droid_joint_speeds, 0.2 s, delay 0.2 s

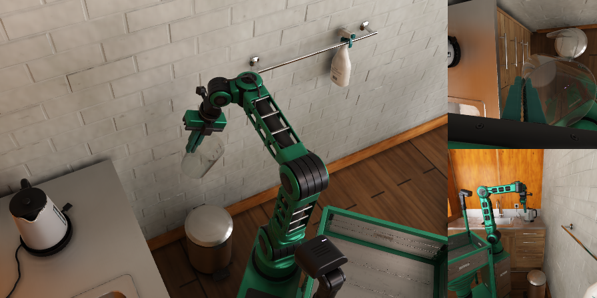R joints 52 -13 5 103 -69 67 78, 621 -169 291, 33 14 -93, -77 -54 -35, 5. Camera 223 696 1442, 20 -60 -77, -95 -32 1

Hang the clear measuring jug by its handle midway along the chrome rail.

[0.35, -0.11, -0.14, -0.04, 0.26, 0.24, -0.71, 0.97]
